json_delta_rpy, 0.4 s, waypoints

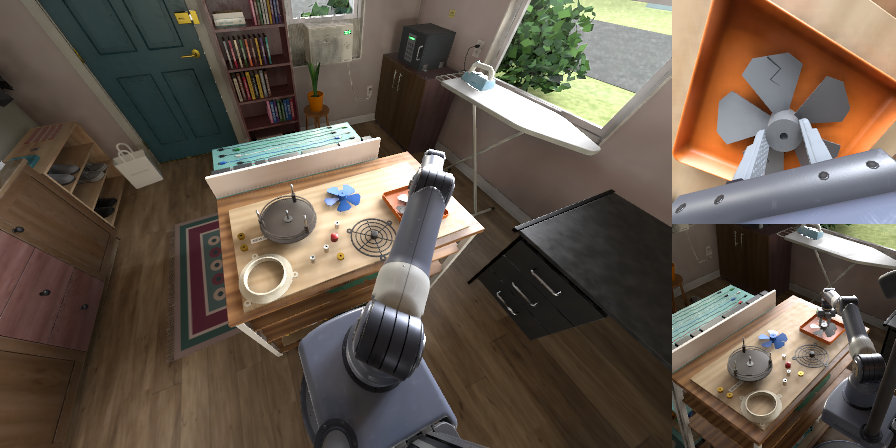R 534 -481 56, 0 0 -100, -71 -70 -1, 41. Base. Head -22 52. Camera 11 124 797, 57 -23 -79, -37 -93 0

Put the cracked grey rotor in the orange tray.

{"arm": {"position": {"x": -0.2, "y": -0.1, "z": -2.4}, "rotation": {"roll": 0.1, "pitch": 0.0, "yaw": 0.0}, "grip": 0.52}, "head": {"pan": 0.2, "tilt": -0.2}}
